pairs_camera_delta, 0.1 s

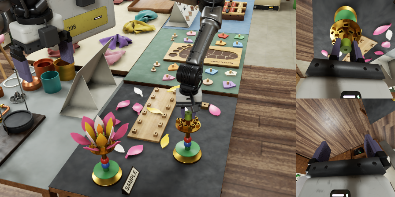R -218 -73 717, 5 83 55, 68 -43 60, 94. L 154 59 1280, 5 83 55, -100 0 8, 28. Base. Camera 975, -5 -83 -55

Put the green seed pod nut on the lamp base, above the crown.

R: position x=+0 y=+0 z=+0 | L: position x=+0 y=+1 z=-1 rotation rx=-0.1 ry=-0.2 rz=-0.1 grip=+15 | base forward=+0 left=+0 turn_left=+0.0
